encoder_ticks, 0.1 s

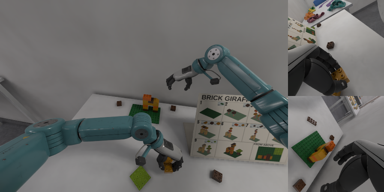R joints 76 28 -51 68 82 -75 -57, 627 -156 209, 25 -4 -97, 14 99 -1, 64, tips 15 7 124, 21 86 126, 4 86 126. L joints 64 16 -85 104 74 -57 -2, 301 -87 70, -24 0 -97, -2 100 0, 25, tips 15 -26 124, 20 -66 126, 4 -66 125. Torso joints 311. Base. Head 2 42. Camera 151 3 573, 74 3 -67, 4 -100 0
2916,2365,1469,2822,2983,1193,1395,64,15,7,124,21,86,126,4,86,126,2782,2226,1086,3237,2888,1394,2025,25,15,-26,124,20,-66,126,4,-66,125,311,0,0,2048,2071,2525

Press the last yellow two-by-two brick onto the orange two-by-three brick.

2916,2365,1469,2822,2983,1193,1395,64,15,7,124,21,86,126,4,87,126,2797,2260,1124,3235,2868,1393,2100,11,18,-58,111,20,-44,117,5,-53,120,311,0,0,2048,2072,2525
